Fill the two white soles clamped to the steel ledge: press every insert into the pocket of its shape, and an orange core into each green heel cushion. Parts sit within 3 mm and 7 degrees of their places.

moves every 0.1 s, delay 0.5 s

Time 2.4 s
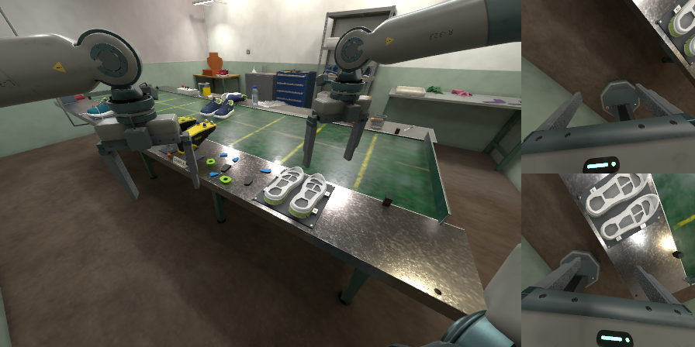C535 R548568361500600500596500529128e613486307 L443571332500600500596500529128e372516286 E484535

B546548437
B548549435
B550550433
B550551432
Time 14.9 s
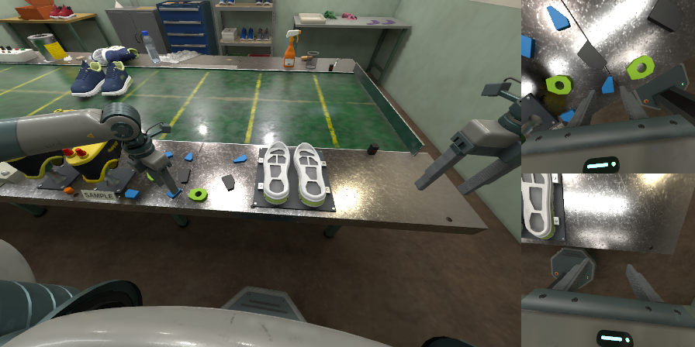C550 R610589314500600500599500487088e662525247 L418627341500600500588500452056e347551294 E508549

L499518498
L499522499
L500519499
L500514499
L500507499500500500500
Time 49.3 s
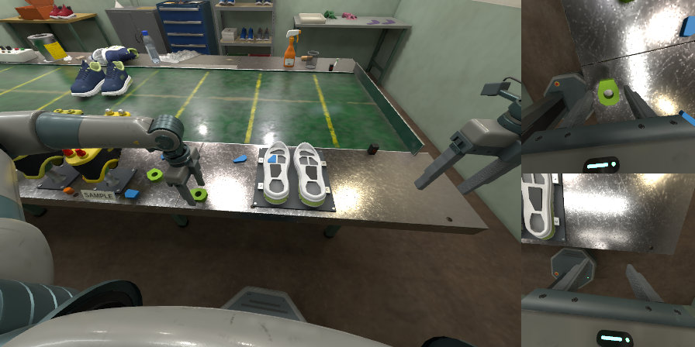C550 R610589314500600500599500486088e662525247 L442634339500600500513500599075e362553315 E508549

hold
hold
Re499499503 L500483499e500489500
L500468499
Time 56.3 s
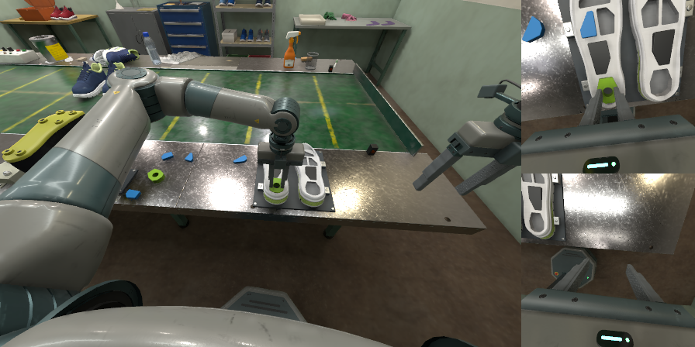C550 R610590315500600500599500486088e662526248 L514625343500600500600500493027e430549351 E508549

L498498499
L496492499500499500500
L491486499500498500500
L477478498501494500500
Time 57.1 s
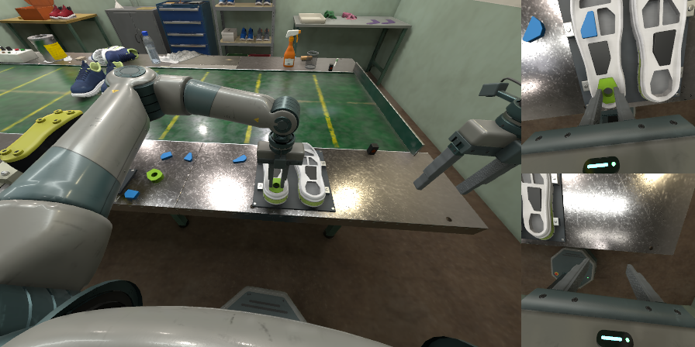C550 R610590314500600500599500486088e661525246 L513623342500600500600500494027e428547349 E508549

L414499498502474501522e420498469
L413499498502473501500e419499462
L412500497502473502508
L412500498502473502500
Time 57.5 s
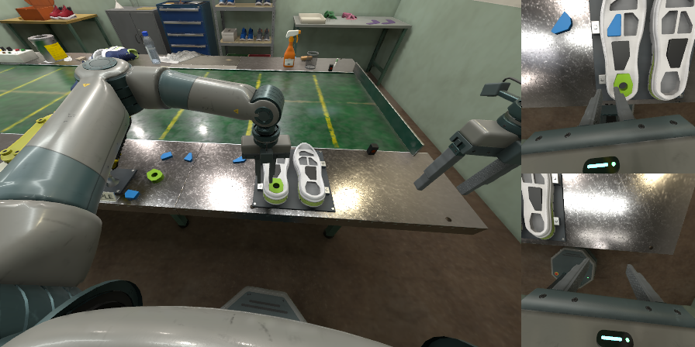C550 R610589314500600500599500487088e662525247 L497616342500600502599500510027e412542347 E508549

L412500498502473502500
L412500498502473502500e432505440
L412500497502473502500
L412500497502474502500
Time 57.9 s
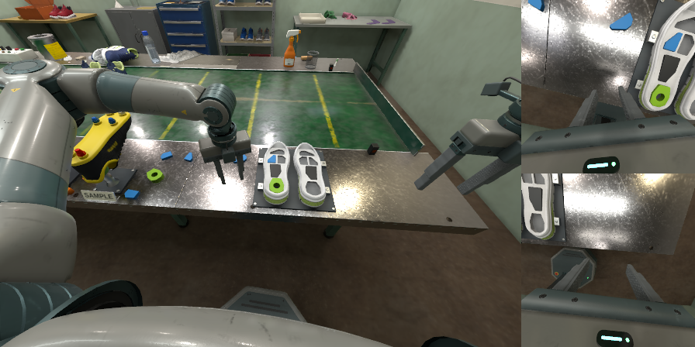C550 R610589314500600500599500486088e662525246 L469616341499600504592499540057e385541334 E508549

L412500497501474503500
L412500497501473503500
L412500497501473503500
L413504497501473503500
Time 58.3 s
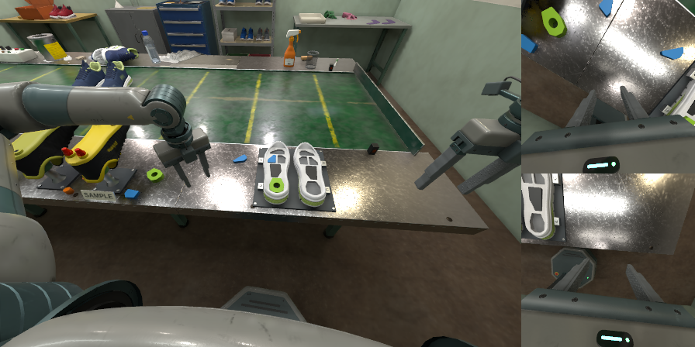C550 R610589314500600500599500486088e662525246 L440616341496600506575499566057e361543314 E508549

L416510497501475503500
L426521498501478503500
L439528498501482503500
L459526498501487503500
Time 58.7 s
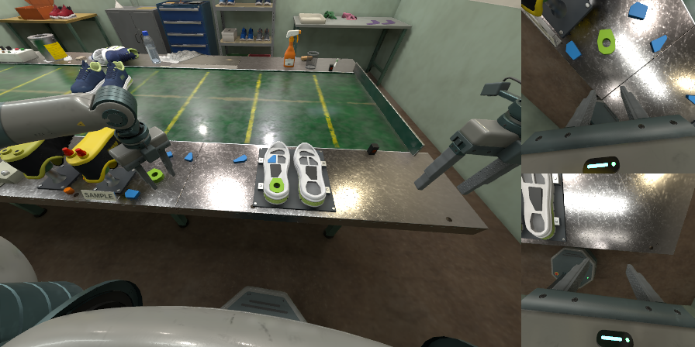C550 R610589314500600500599500486088e662525247 L411616341492600505551500586057e345548291 E508549

L476519499
L489510500
L496504499500499501500
hold
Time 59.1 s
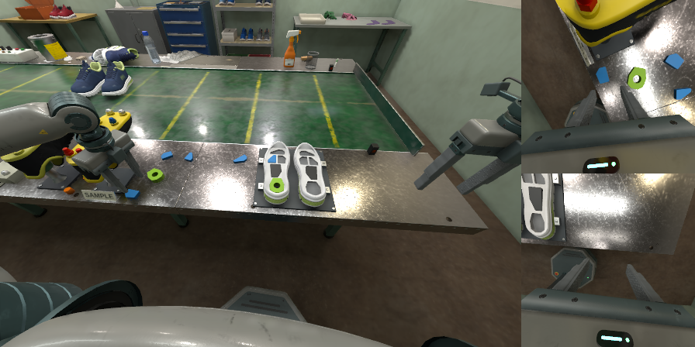C550 R610589314500600500599500486088e662525247 L386622340489599503527500596057e338552273 E508549

hold
hold
hold
hold
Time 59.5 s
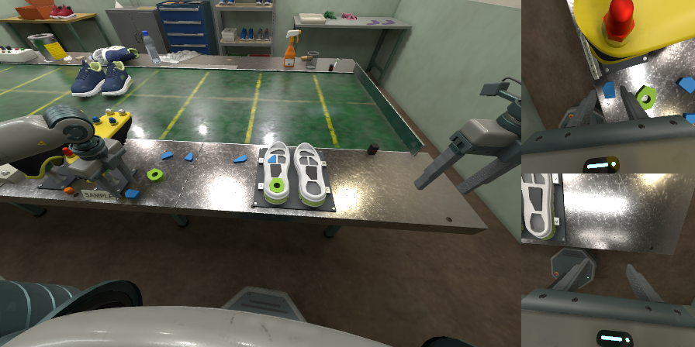C550 R610589314500600500599500486088e662525247 L379627340487599503521500598057e337553270 E508549

L501499499
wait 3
L501505499
L501511499
L500518499
L500521500
L500519499
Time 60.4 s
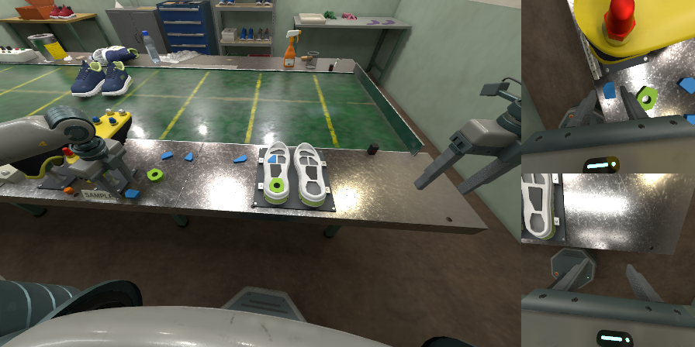C550 R610589314500600500599500486088e662525247 L379627340486599503521500598057e338553270 E508549

L500514500
L500507499
hold
hold
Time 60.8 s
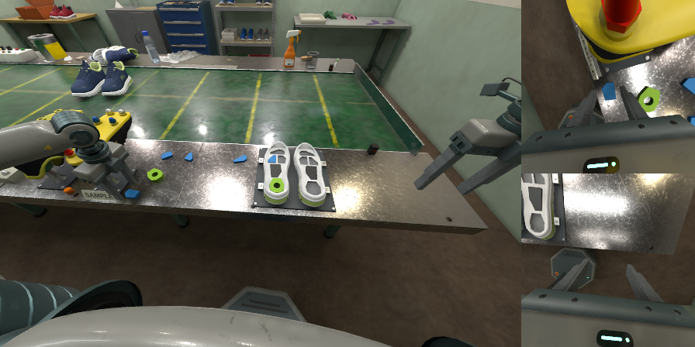C550 R610589314500600500599500486088e662525247 L379632340486599502521501598057e338554271 E508549

L500499499500500500464
hold
hold
hold
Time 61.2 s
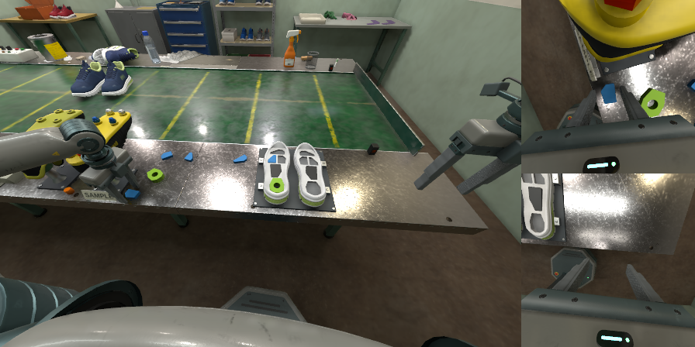C550 R610589314500600500599500486088e662525247 L379636340486599503521500598057e338554272 E508549

hold
hold
L500475499
L501455499
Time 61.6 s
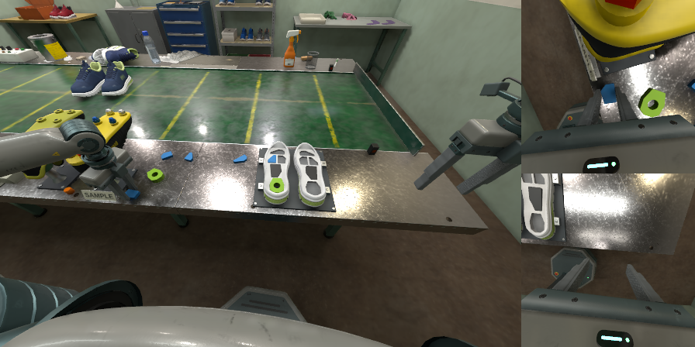C550 R610589314500600500599500486088e662525247 L379636340486599502521501598033e338554272 E508549

L503452499
L508464500500502500500
L519476503500505500500
Re500500501 L533482508500508500500e508491528
L551488511500513500500e515488543
L564492514500516500500
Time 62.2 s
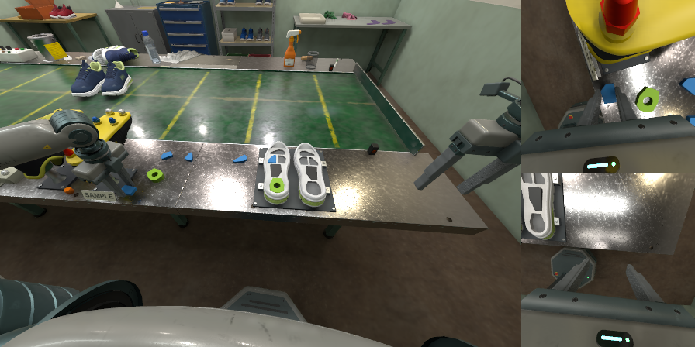C550 R610589314500600500599500486088e662525247 L380625340486599503520500598033e338553270 E508549

L574496516500519500500
L578498517500519499500
L580499517500520499500
L581500517500520499500e546489568
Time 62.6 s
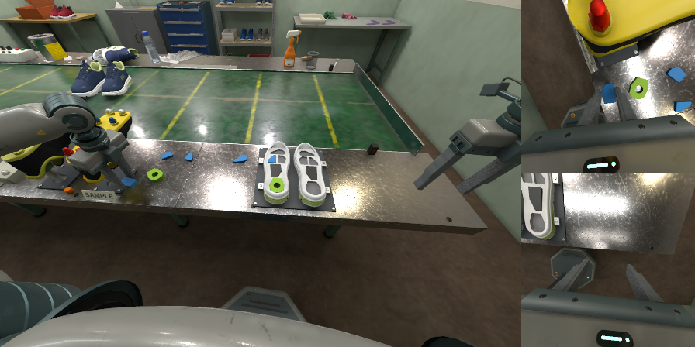C550 R610589314500600500599500487088e662525247 L389619343487599504528500596033e340551278 E508549

L581499517500520499500
L581499517500520499500
L581499517500520499500
L581499517501521499500
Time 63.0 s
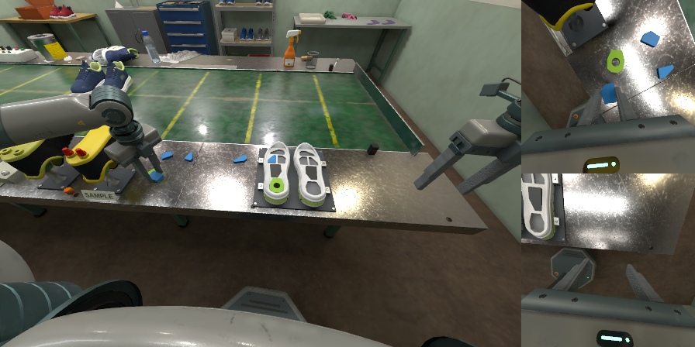C550 R610589314500600500599500487088e662525247 L414618348487599507548500587033e350547299 E508549

L580499517501521499500e566495550
L580499517501520499500e570496546
L580499517500520499500e572495541
L581499517500520499500
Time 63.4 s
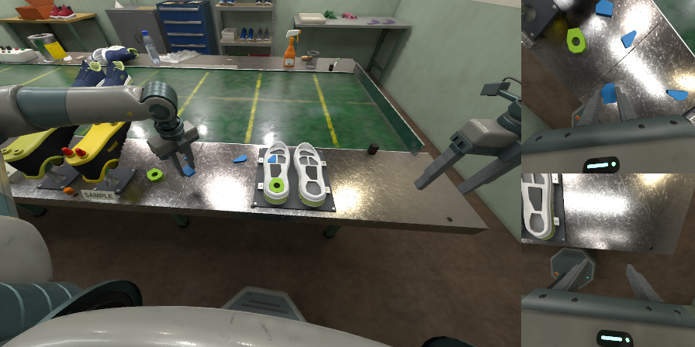C550 R610589314500600500599500486088e662525247 L444618355490599509569501572033e368544321 E508549

L580499516501520499500
L580499516501520499500
L580499517501521499500
L580499517501521499500
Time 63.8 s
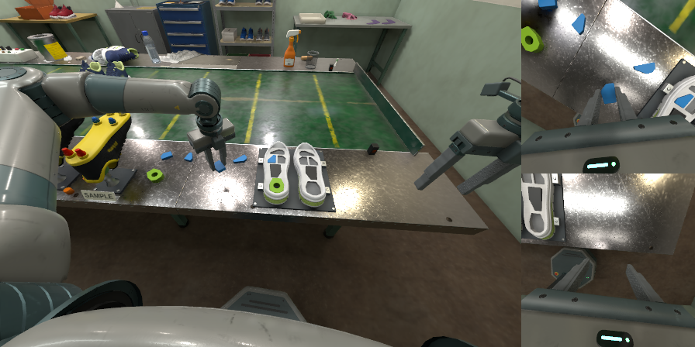C550 R610589314500600500599500487088e662525246 L467618361492599511583501556033e390543337 E508549

L580499517501520499500
L579499517501520499500
L578499517501520499500
L575499516501519499500
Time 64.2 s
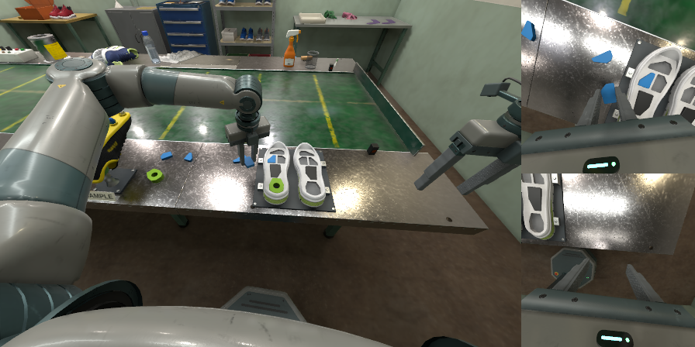C550 R610589314500600500599500486088e662525246 L494618367495599512593501535033e414543347 E508549

L566499514501517499500
L554501512501514499500
L536504509501510499500
L520507505
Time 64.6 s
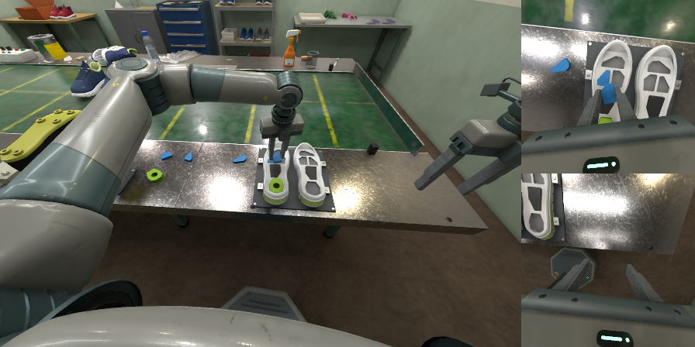C550 R610589314500600500599500486088e662525246 L521618373498599513599500513033e438544350 E508549

L508506502
hold
hold
hold
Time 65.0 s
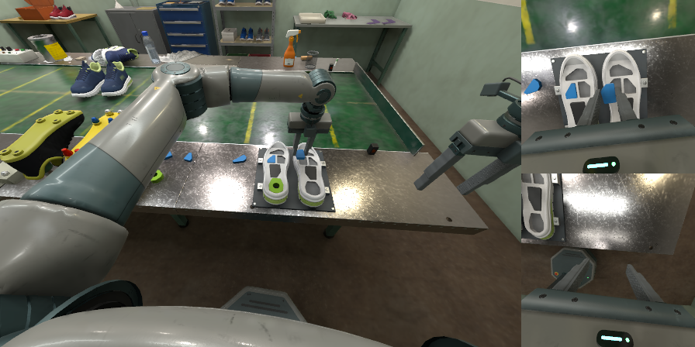C550 R610589314500600500599500486088e661525246 L541619377500599513600500495033e457546349 E508549

hold
hold
L498498500
L497498500
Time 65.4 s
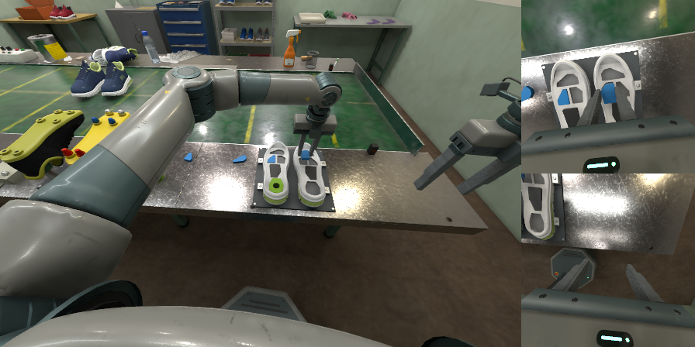C550 R610589314500600500599500487088e661525246 L543621378501599514600500494033e459547349 E508549

hold
hold
hold
L499503498500501500500
L499508498
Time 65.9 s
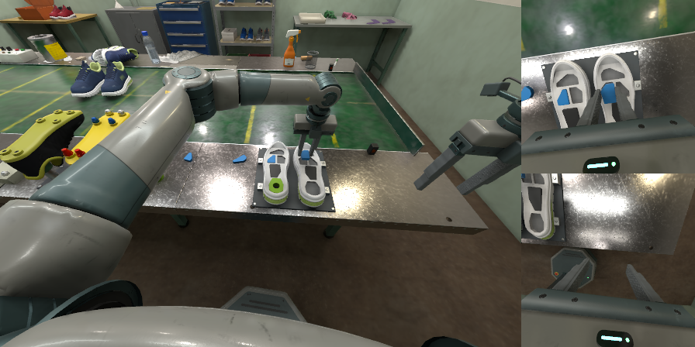C550 R610589314500600500599500486088e661525246 L543621378501599514600500494033e459547349 E508549

L498512498
L498513498
L499512499
L499509499
L499507499
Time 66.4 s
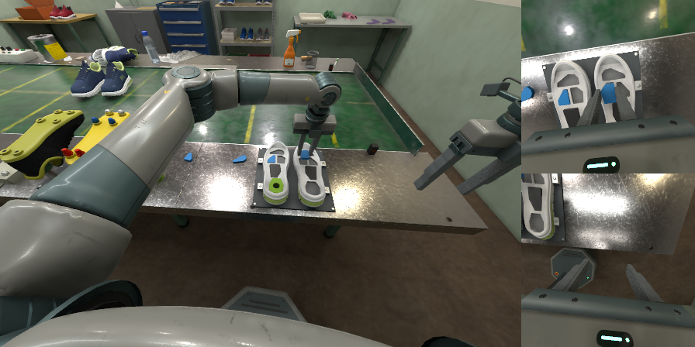C550 R610589314500600500599500487088e661525246 L543621378501599514600500493033e459548349 E508549

L499506499
hold
hold
hold
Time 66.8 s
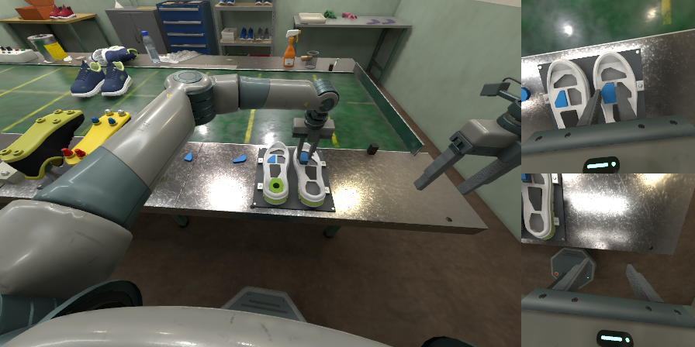C550 R610589314500600500599500486088e661525246 L543626378501599514600500493033e459550349 E508549

L499500499500500500510
L499500499500500500507
hold
hold
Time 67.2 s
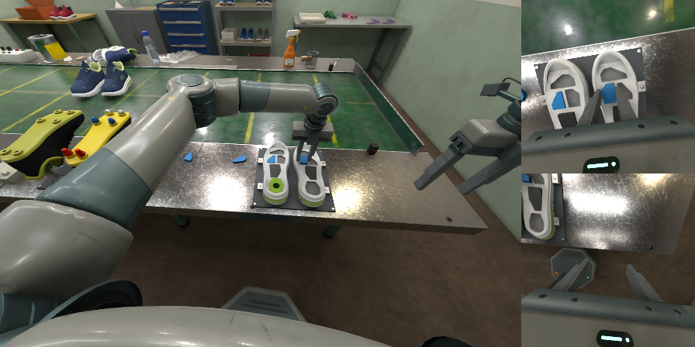C550 R610589314500600500599500487088e661525247 L543627378501599514600500493033e459551349 E508549

L499496499
L499489499
L499487498496500500500
L499490496489500501500
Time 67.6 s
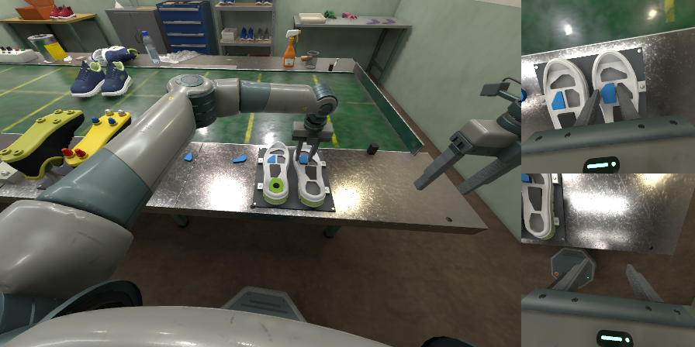C550 R610589314500600500599500486088e661525246 L543628378501599514600500493040e459551349 E508549

L500496496486500501500
L500499496
hold
L499499498
L499499498500500500460
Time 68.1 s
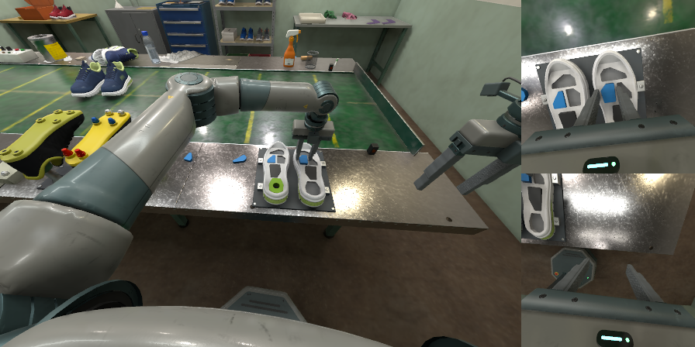C550 R610589314500600500599500487088e661525246 L543625378501599511600500493040e460550349 E508549

L499499499
hold
hold
L499501499
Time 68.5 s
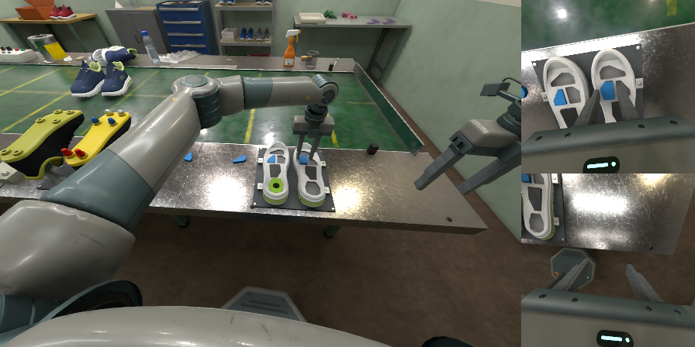C550 R610589314500600500599500486088e661525246 L543625377500600500600500493040e462552348 E508549

L498505499
L498508499
L498511499
L499512499
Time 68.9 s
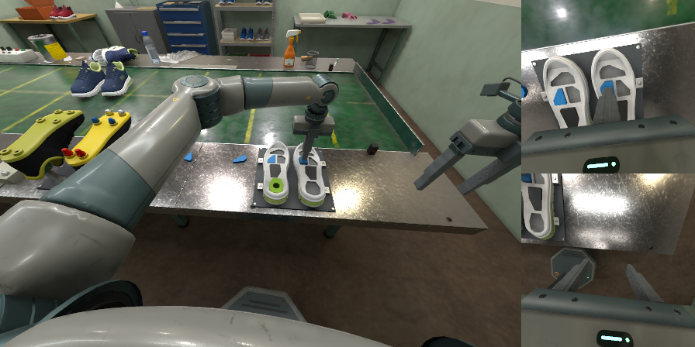C550 R610589314500600500599500487088e661525246 L543625377500600500600500493000e462552348 E508549

L499513499
L499514499
L499519499
L499521499
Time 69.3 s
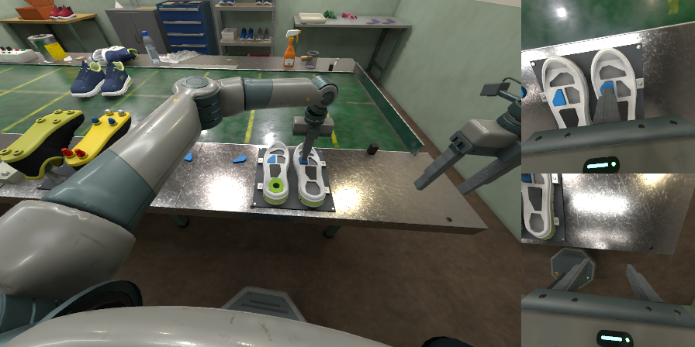C550 R610589314500600500599500486088e661525246 L543627377500600500600500493000e462553348 E508549

hold
hold
hold
L499509499
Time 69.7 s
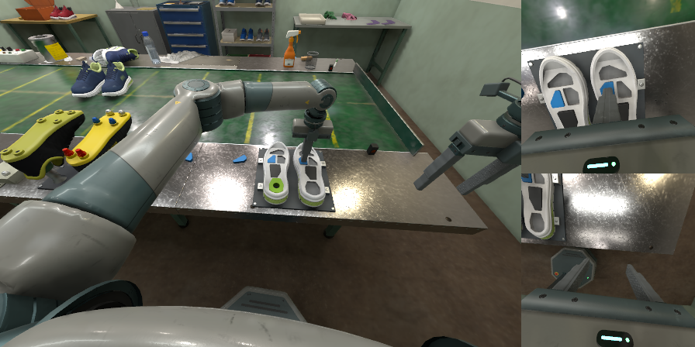C550 R610589314500600500599500487088e662525247 L543628378500600501600500493000e463554349 E508549

L498498499
L496492499500499500500
L491486500500497500500
L477477501500491500500
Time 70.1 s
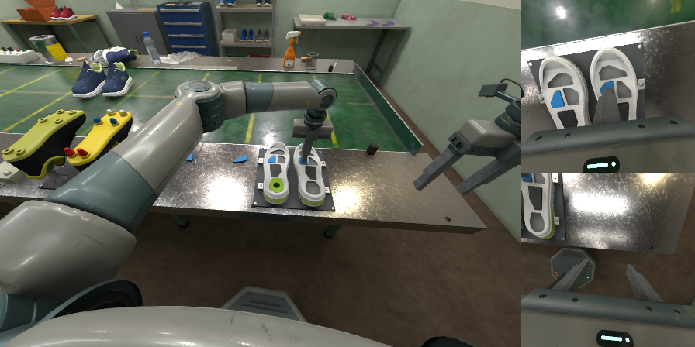C550 R610589315500600500599500486088e662525248 L544628378500600500600500493000e464554350 E508549

L462473502500484500500
L442479504500476500500e447483506
L428487506500470500523e432488504
L418495507500466500500
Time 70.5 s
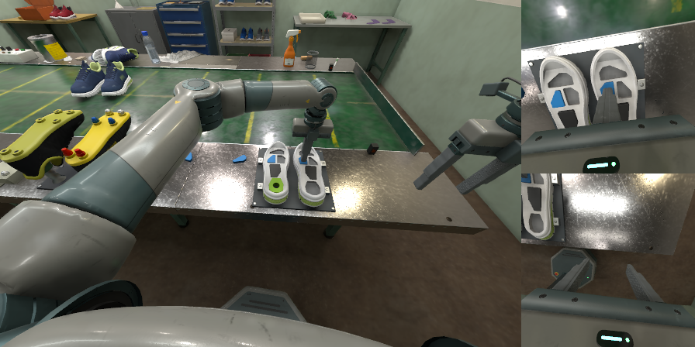C550 R610589314500600500599500486088e661525246 L542627377500600500600500494000e461553348 E508549

L414498507499464500534
L412499507499463500500
L411499507499463500514
L411499507500463500500
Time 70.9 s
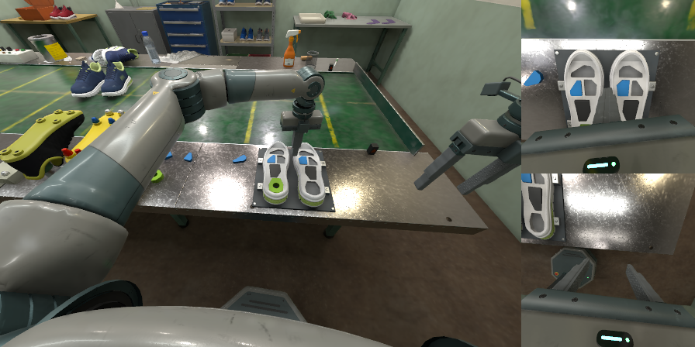C550 R610589314500600500599500487088e661525247 L526620379500600501598500517003e445547351 E508549

L411499507500463500507
L411500508500463500500e433499476
L411500508499463501500e437499473
L411500507499462501500e440498470
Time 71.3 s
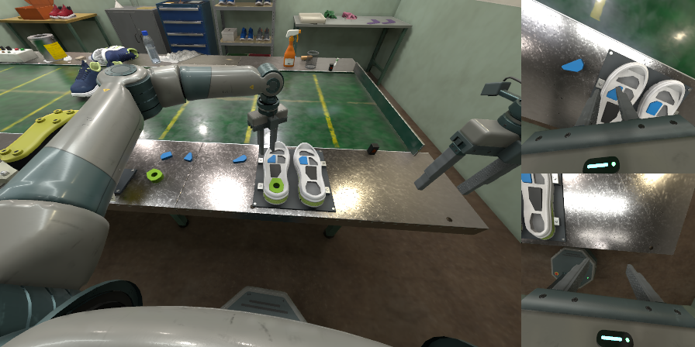C550 R610589314500600500599500486088e662525246 L494619381500600500580500560051e419547348 E508549

L411500507499462501500
L411499507500463500500
L411499508500463500500
L411499508500463500500
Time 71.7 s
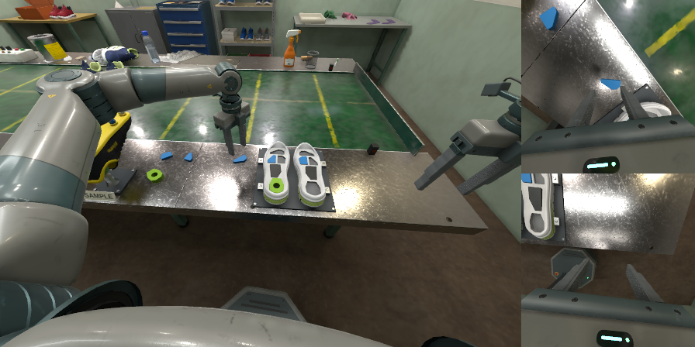C550 R610590314500600500599500486088e662526246 L465620384500600500547500588058e395547340 E508549

L412500508500463501500
L413500507500463501500e468501471
L416503507500464501500e473501474
L426510506500469501500
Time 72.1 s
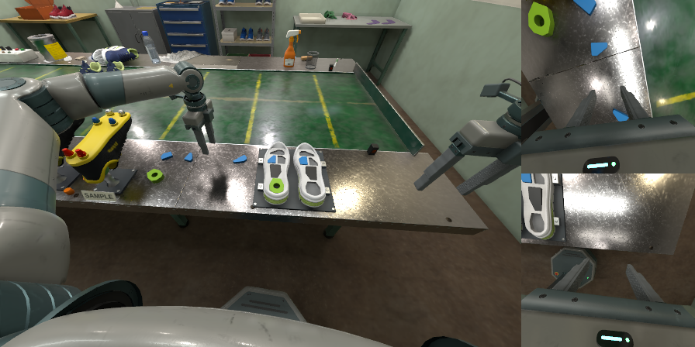C550 R610590314500600500599500486088e662526246 L440620387501600500511500599058e376547329 E508549

L439518505500475501500
L458520502501483501500
L475516501501490501500
L489509500501495500500
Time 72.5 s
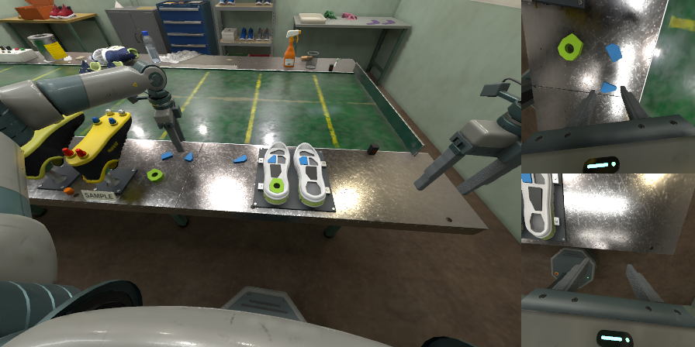C550 R610589314500600500599500486088e662525246 L411620390500600500468501595058e364548318 E508549

hold
L499501499
hold
hold
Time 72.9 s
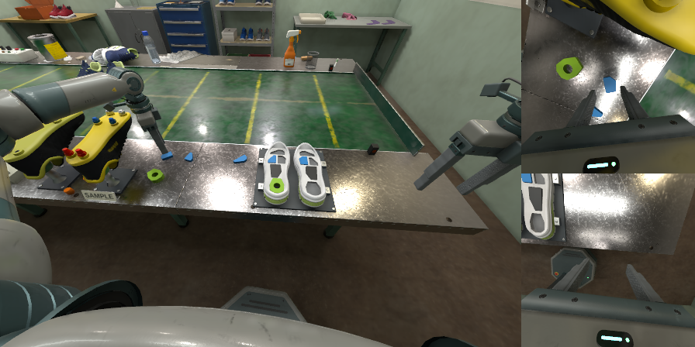C550 R610589314500600500599500487088e662525246 L394626391500600500447500585058e360551313 E508549

hold
hold
L501499499
L502499499
hold
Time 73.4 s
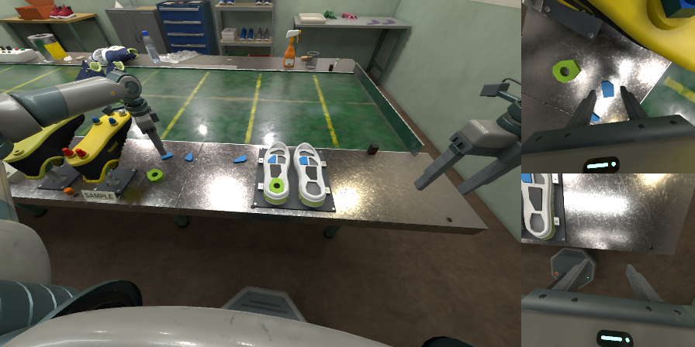C550 R610589314500600500599500487088e662525246 L393627391500600500446500584058e359551313 E508549

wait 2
L500505499
L500511499
L500518499
L500521499
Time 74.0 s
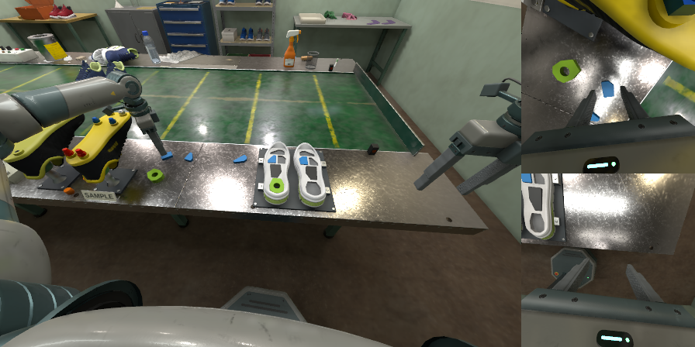C550 R610589314500600500599500486088e662525246 L394627391500600500446500584058e360551313 E508549

L500518499
L500513499
L500507499
hold
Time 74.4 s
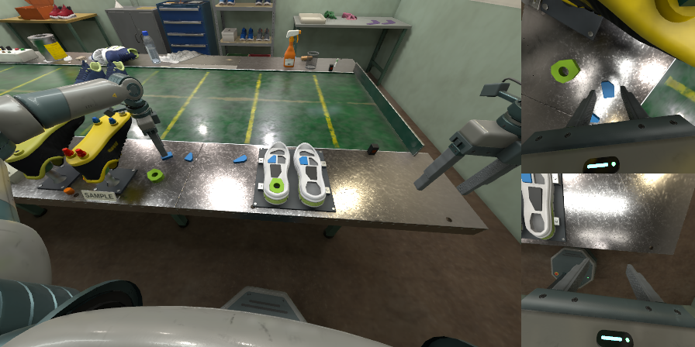C550 R610589314500600500599500487088e662525246 L394630391500600500446500584058e360552313 E508549

hold
L500499499500500500464
hold
hold
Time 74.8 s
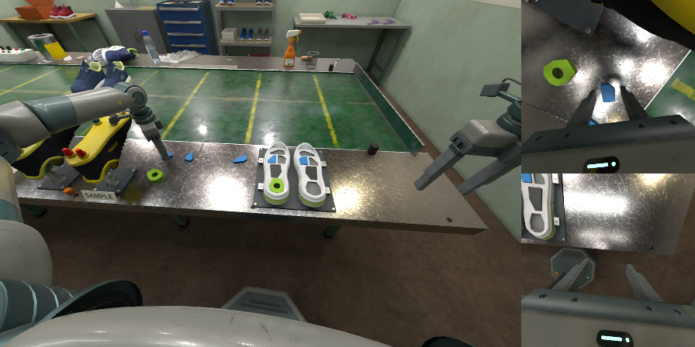C550 R610589314500600500599500486088e662525246 L394636391500600500446500584058e360554313 E508549

hold
hold
hold
L500482499
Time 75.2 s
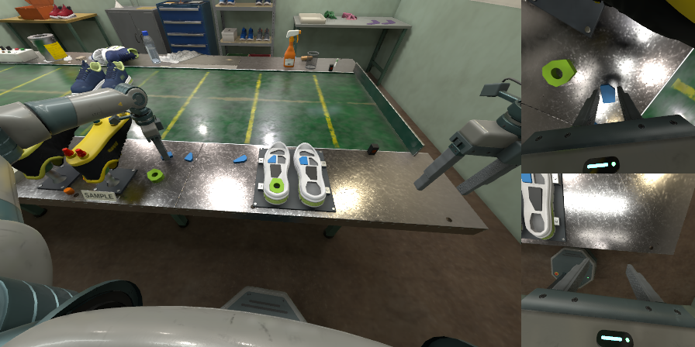C550 R610589314500600500599500486088e662525246 L394636391500600500446500584033e360555313 E508549

L500467499
L503463499500501500500
L508470498500504500500
L520474497500510500500e506487506
L535473496500517500500
L553477494500526500500
L567484492500533501500
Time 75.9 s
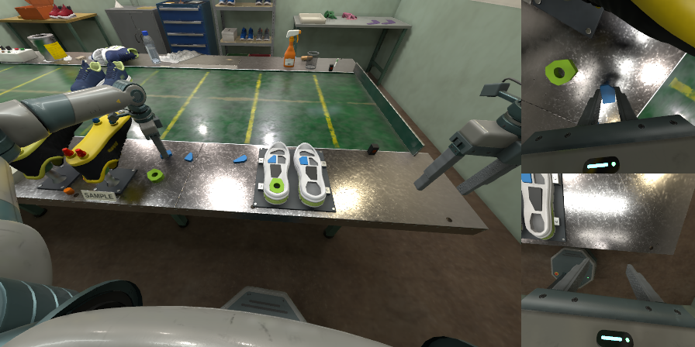C550 R610589314500600500599500486088e662525246 L394630391500600500446500584032e360552313 E508549

L576492491500538500500
L580496491499540500500
L582499491499541500500e540496534
L583499491500541500500
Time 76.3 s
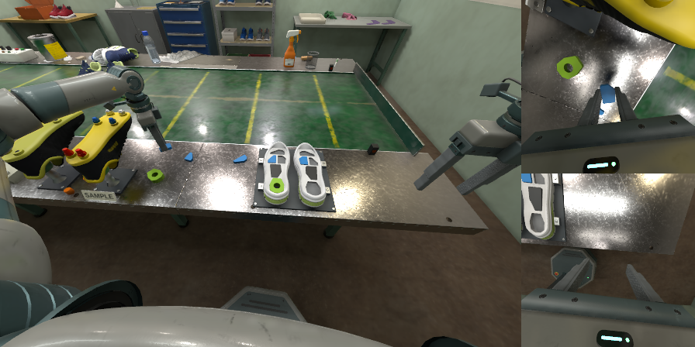C550 R610589314500600500599500487088e662525247 L401621391500600500457500590032e362548315 E508549

L583499491500541499500
L583499490500541499500
L583499490500541499500
L583499490500541499500
